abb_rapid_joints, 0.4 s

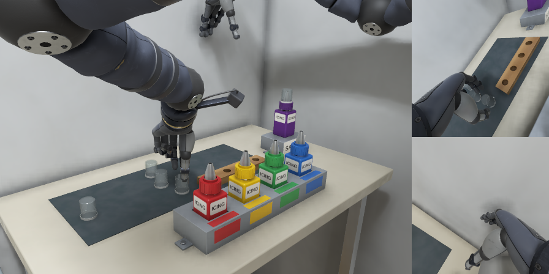R joints 63 26 -40 83 36 -89 32, 681 -190 314, 0 0 -100, 100 0 0, 96, tips 15 -12 123, 21 106 124, 4 106 125, -13 107 122, -28 104 102. L joints 70 31 -106 93 35 -41 60, 544 63 54, 0 1 -100, -87 50 1, 46, tips 15 -16 124, 24 -77 125, 6 -77 125, -10 -40 66, -21 -39 60. Torso joints 831. Camera 21 504 374, 67 -66 -34, -70 -72 0
T_ROB_R: MoveAbsJ [62.9,25.8,-40.4,82.7,35.6,-88.7,31.6], vmax, fine, tool0;
T_ROB_R: g_MoveTo 96.0;
T_ROB_R: Set_thumb [14.9,-12.1,123.1];
T_ROB_R: Set_index [21.1,105.7,124.2];
T_ROB_R: Set_middle [4.0,106.3,125.3];
T_ROB_R: Set_ring [-12.5,106.7,121.6];
T_ROB_R: Set_little [-28.1,104.4,102.2];
T_ROB_L: MoveAbsJ [69.9,31.4,-105.9,93.1,34.8,-41.1,60.3], vmax, fine, tool0;
T_ROB_L: g_MoveTo 45.7;
T_ROB_L: Set_thumb [15.4,-16.5,124.1];
T_ROB_L: Set_index [24.2,-77.3,125.4];
T_ROB_L: Set_middle [6.4,-77.1,125.3];
T_ROB_L: Set_ring [-10.0,-39.8,66.2];
T_ROB_L: Set_little [-21.0,-39.0,59.8];
Set_torso [831.2];

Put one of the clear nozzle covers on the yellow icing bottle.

T_ROB_L: MoveAbsJ [69.5,31.1,-105.9,92.6,34.6,-40.9,60.3], vmax, fine, tool0;
T_ROB_L: g_MoveTo 44.4;
T_ROB_L: Set_thumb [15.3,-19.0,124.1];
T_ROB_L: Set_index [23.7,-74.9,125.4];
T_ROB_L: Set_middle [6.4,-74.7,125.3];
T_ROB_L: Set_ring [-10.4,-40.3,65.6];
T_ROB_L: Set_little [-21.5,-39.1,59.0];
